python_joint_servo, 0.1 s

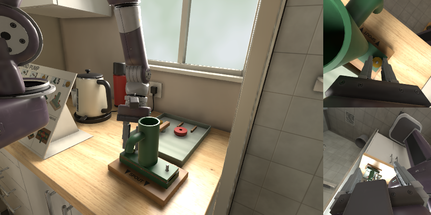R joints 4 6 -4 132 34 51 26, 341 -114 324, 3 44 -90, -80 -53 -28, 94. L joints 71 15 58 95 -152 -30 -162, 187 393 74, 14 -31 -94, -90 -43 1, 27. Torso joints 860. Base. Camera 493 44 375, -47 81 -35, 85 52 6
right.servo_j([0.075, 0.103, -0.063, 2.302, 0.592, 0.895, 0.462])
right.gripper.move(0.094)
left.servo_j([1.231, 0.255, 1.013, 1.665, -2.654, -0.520, -2.822])
left.gripper.move(0.027)
torso.move(0.860)
base.move(0.000, 0.000, 0.000)

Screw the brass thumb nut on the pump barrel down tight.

right.servo_j([0.071, 0.104, -0.064, 2.301, 0.591, 0.894, 0.467])
left.servo_j([1.228, 0.257, 1.013, 1.654, -2.657, -0.517, -2.840])
left.gripper.move(0.020)
